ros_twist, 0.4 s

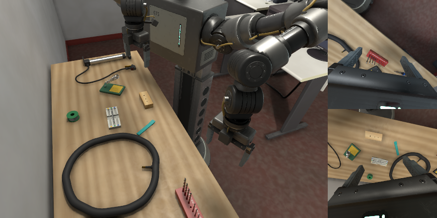R 318 13 305, 0 0 -100, 3 100 0, 110. L 386 501 213, 0 0 -100, 0 100 0, 109. Base. Camera 816 643 762, -53 -50 -68, -70 72 2

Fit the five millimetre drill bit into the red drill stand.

right_twist: {linear: {x: 0.094, y: -0.043, z: -0.107}, angular: {x: -0.01, y: 0.00, z: -0.87}}
right_gripper: {position: 0.053}
left_twist: {linear: {x: 0.002, y: 0.000, z: 0.001}, angular: {x: 0.00, y: 0.00, z: 0.00}}
left_gripper: {position: 0.040}
cmd_vel: {linear: {x: 0.000, y: 0.000}, angular: {z: 0.000}}
